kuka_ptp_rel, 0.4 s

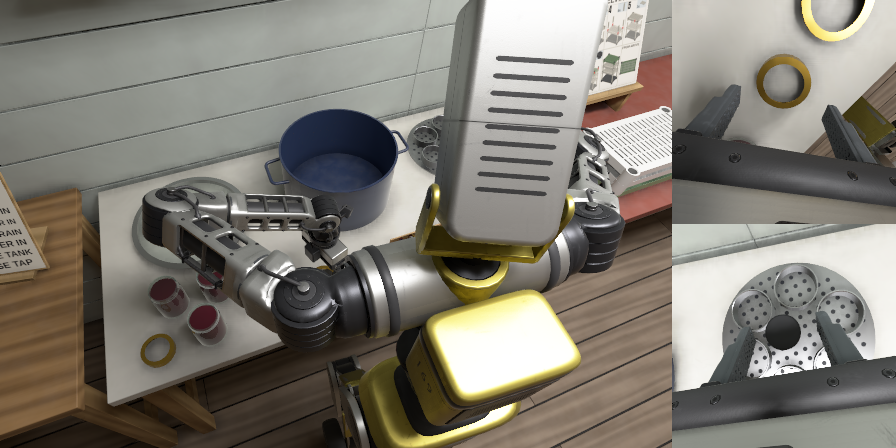R joints 66 44 -60 49 -106 53 -10, 668 -413 156, 58 9 -81, 15 -99 0, 66. L joints 85 40 -115 127 -111 71 25, 301 131 83, 0 0 -100, -91 -40 0, 88. Torso joints 411. Base. Camera -171 253 931, 56 -18 -81, -28 -96 2

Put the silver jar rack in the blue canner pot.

R: PTP_REL {A1 0.06, A2 -0.14, A3 -0.01, A4 -0.26, A5 0.01, A6 -0.01, A7 -0.12}
R: GRIP(0.0)
